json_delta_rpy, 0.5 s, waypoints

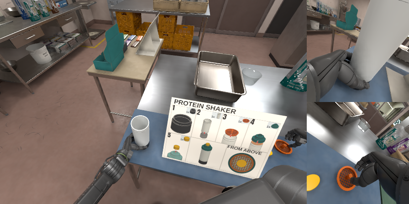R 204 -734 60, 0 0 -100, 76 -64 0, 27, tips 12 19 105, 18 59 105, 3 59 106, -11 59 102, -23 61 92. L 446 -72 35, 15 -85 -50, -99 -17 0, 65, tips 13 -1 105, 18 -78 106, 4 -80 105, -10 -77 102, -23 -76 91. Base. Camera 126 -27 662, 65 -22 -73, -32 -95 0

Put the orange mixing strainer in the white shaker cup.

{"right": {"position": {"x": -0.5, "y": 1.2, "z": -33.0}, "rotation": {"roll": 0.0, "pitch": 0.1, "yaw": 0.0}, "thumb": {"thumb_x": -0.2, "thumb_y": 0.5, "thumb_z": 0.1}, "index": {"index_x": 0.0, "index_y": 0.2, "index_z": 0.0}, "middle": {"middle_x": 0.0, "middle_y": 0.1, "middle_z": 0.0}, "little": {"little_x": 0.0, "little_y": -0.1, "little_z": 0.0}}, "left": {"position": {"x": 0.0, "y": -0.5, "z": -2.6}, "rotation": {"roll": 0.1, "pitch": 0.1, "yaw": 0.0}, "grip": 0.62, "thumb": {"thumb_x": -2.8, "thumb_y": -36.0, "thumb_z": -5.0}, "index": {"index_x": -0.9, "index_y": 19.1, "index_z": -0.1}, "middle": {"middle_x": 0.1, "middle_y": 11.2, "middle_z": -0.2}, "ring": {"ring_x": 0.1, "ring_y": 5.2, "ring_z": 0.2}, "little": {"little_x": 0.1, "little_y": 0.1, "little_z": 0.0}}, "base": {"forward": -0.1, "left": 0.1, "turn_left": 0.0}}
